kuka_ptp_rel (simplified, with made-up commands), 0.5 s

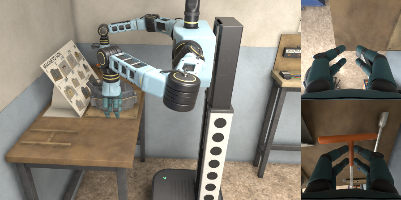R joints 89 58 -98 66 93 -82 104, 542 -437 913, -1 0 -100, -9 -100 0, 7, tips 18 -11 131, 19 12 130, -19 12 131, -19 -11 131. L joints 125 88 -116 132 -83 95 -46, 348 317 1007, 0 0 -100, 0 -100 0, 23, tips 18 20 131, 19 -20 131, -19 -19 131, -19 20 130. Torso joints 698. Base. Camera 157 1165 1520, 5 -88 -47, -100 -6 0

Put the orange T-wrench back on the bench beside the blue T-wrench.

R: PTP_REL {A1 -5.67, A2 -1.78, A3 -0.10, A4 -2.61, A5 -0.37, A6 5.57, A7 -0.74}
R: GRIP(0.0)
L: GRIP(24.0)
